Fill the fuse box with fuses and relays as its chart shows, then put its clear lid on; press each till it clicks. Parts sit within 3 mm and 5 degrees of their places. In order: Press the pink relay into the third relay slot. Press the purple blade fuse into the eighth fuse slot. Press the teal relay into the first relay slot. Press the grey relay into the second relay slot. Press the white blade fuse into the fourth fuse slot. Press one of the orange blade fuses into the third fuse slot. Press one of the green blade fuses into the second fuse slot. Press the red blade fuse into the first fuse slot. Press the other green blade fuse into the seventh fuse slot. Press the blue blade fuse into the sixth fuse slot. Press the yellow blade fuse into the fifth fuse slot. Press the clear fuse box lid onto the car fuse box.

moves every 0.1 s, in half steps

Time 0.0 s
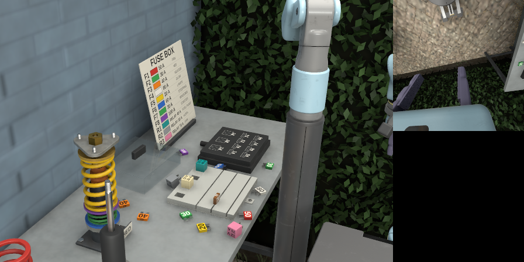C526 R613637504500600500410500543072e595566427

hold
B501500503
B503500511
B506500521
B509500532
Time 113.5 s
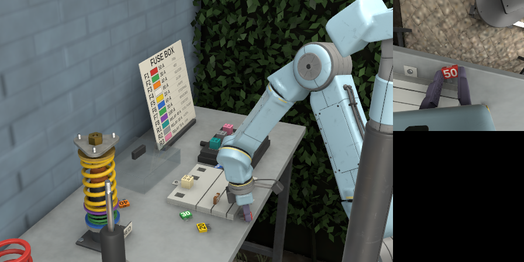C526 R537702530521598500502500400028e567586506

hold
hold
hold
hold
R500492500
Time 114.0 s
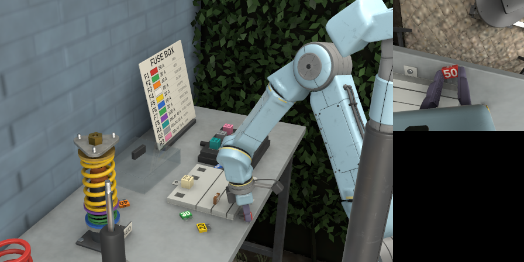C526 R537702530521598500502500400028e567586506

R499484502
R496472505502506501500
R493464512501516503500
R482468534504538506500
R472480553506560507500
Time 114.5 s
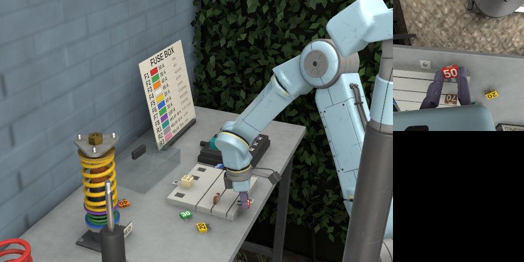C526 R534695535518598499481502402028e570584504

R463490563503572508500e494522530
R463494565503574508500e493526534
R465496564503574508500
R463498563502574505500
R465498565500576504500
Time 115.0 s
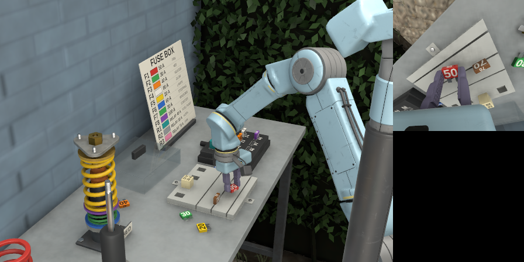C526 R523693553508599492421501438028e566591512

R465500564498574504500
R465498564497574503500
R463500565495574502500
R463502563493574501500
R465504564493574501500
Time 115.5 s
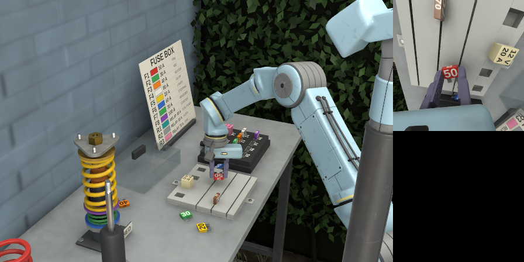C526 R513693570497599485400498505028e559602520

R466504562491570501500
R470506557489566500500
R479516541494548500500
R486524524496528500500
R494520510497512501500
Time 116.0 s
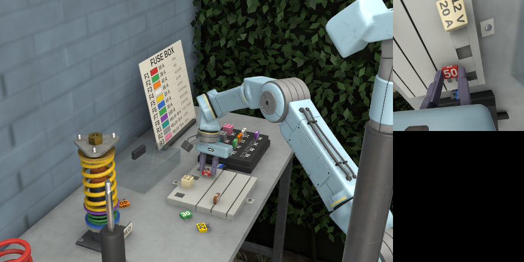C526 R507697581490598481413500549028e553615527

R500514504500504500500
R502504501
R500504500
hold
hold
R500500500500500500510
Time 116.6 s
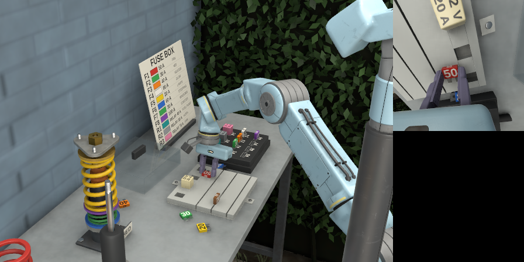C526 R507698582490598482413500549028e553616528

R499500502500500500507
R497498503
R495498502
hold
R499500502
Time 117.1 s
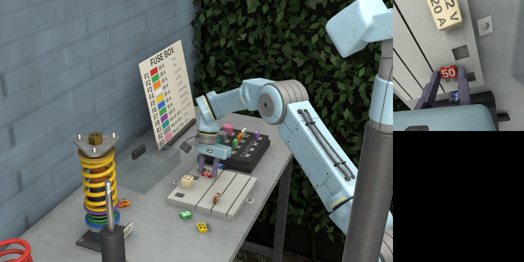C526 R506697582490598482413500549035e552616528

hold
R500500500
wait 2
R500500500505500498500
R500498500511500494500
R500494500520500489500
